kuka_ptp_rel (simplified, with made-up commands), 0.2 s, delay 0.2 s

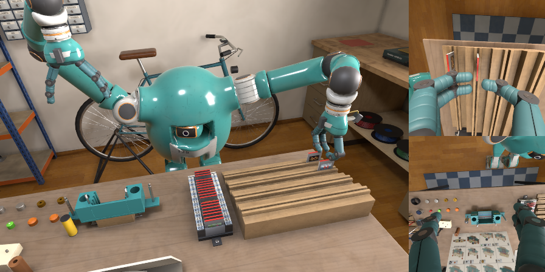R joints 45 143 22 93 -32 115 123, 311 -310 324, 0 0 -100, 0 100 0, 126, tips 0 -75 146, 12 74 147, -12 74 147. L joints 134 100 -86 107 -69 99 36, 455 368 100, 0 -1 -100, 100 -1 0, 14, tips 0 16 129, 12 -15 130, -12 -15 130. Torso joints 352. Base. Camera 1010 -64 598, -83 11 -55, 17 98 -6

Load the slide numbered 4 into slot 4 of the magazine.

L: PTP_REL {A1 -0.41, A2 0.18, A3 -0.16, A4 0.38, A5 -0.19, A6 -0.58, A7 0.01}
L: GRIP(13.6)
